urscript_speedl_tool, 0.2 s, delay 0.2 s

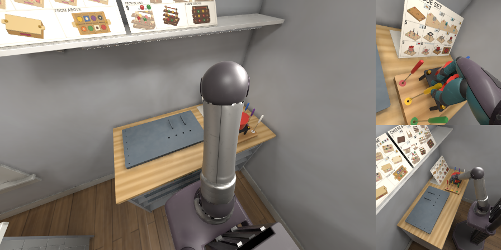R 219 606 578, 5 99 9, 41 -11 91, 5, tips 15 33 124, 23 53 126, 6 54 125, -10 39 61, -21 40 56. Base. Camera 832, 0 76 65, 100 0 0

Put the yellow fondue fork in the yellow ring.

speedl(in_tool([-0.002, -0.007, 0.021, 0.00, 0.00, 0.00]), a=5)
rq_move(255)
set_thumb([0.000, 0.000, 0.000])
set_index([0.000, 0.000, 0.000])
set_middle([0.000, 0.000, 0.000])
set_ring([0.000, 0.000, 0.000])
set_little([0.000, 0.000, 0.000])
set_base([0.000, 0.000, 0.00])
